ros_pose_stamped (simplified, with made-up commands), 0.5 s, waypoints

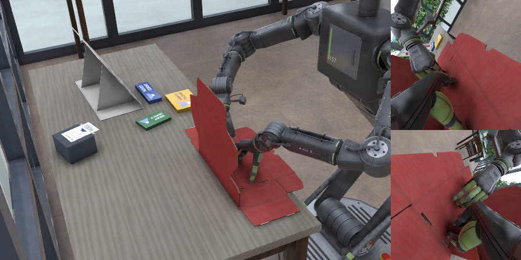R 516 -92 22, 48 1 -88, -9 100 -4, 0, tips 18 28 123, 20 42 123, 5 38 121, -12 47 122, -28 88 110. L 477 39 13, 32 -3 -95, 2 100 -3, 96, tips 10 14 121, 21 -107 123, 4 -105 126, -13 -107 122, -28 -104 102. Base. Camera 1037 1166 975, -28 -80 -54, -93 37 -7
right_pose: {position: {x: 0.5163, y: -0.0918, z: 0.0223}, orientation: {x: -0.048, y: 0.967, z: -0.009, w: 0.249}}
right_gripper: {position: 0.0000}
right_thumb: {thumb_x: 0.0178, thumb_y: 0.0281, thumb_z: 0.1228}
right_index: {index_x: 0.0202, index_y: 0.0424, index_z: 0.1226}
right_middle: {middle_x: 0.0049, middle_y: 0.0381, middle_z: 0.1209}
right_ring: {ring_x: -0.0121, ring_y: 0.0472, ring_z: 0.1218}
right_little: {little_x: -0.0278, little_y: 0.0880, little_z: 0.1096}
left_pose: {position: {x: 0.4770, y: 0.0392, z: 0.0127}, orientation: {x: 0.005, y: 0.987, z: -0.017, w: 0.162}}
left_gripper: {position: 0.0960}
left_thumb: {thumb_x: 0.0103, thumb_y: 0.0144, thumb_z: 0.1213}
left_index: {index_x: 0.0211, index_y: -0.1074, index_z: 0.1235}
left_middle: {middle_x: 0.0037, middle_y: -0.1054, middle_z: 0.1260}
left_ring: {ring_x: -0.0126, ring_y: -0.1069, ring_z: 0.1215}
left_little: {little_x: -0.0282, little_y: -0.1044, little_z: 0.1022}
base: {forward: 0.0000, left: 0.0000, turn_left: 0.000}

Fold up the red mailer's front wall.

right_pose: {position: {x: 0.5203, y: -0.0937, z: 0.0090}, orientation: {x: -0.052, y: 0.968, z: -0.008, w: 0.245}}
right_thumb: {thumb_x: 0.0188, thumb_y: 0.0561, thumb_z: 0.1117}
right_index: {index_x: 0.0182, index_y: 0.0284, index_z: 0.1147}
right_middle: {middle_x: 0.0054, middle_y: 0.0369, middle_z: 0.1204}
right_ring: {ring_x: -0.0121, ring_y: 0.0481, ring_z: 0.1218}
right_little: {little_x: -0.0277, little_y: 0.0887, little_z: 0.1097}
left_pose: {position: {x: 0.4737, y: 0.0427, z: -0.0065}, orientation: {x: 0.002, y: 0.989, z: -0.015, w: 0.149}}
left_gripper: {position: 0.0913}
left_thumb: {thumb_x: 0.0243, thumb_y: 0.0085, thumb_z: 0.1233}
left_index: {index_x: 0.0222, index_y: -0.1106, index_z: 0.1214}
left_middle: {middle_x: 0.0052, middle_y: -0.1049, middle_z: 0.1257}
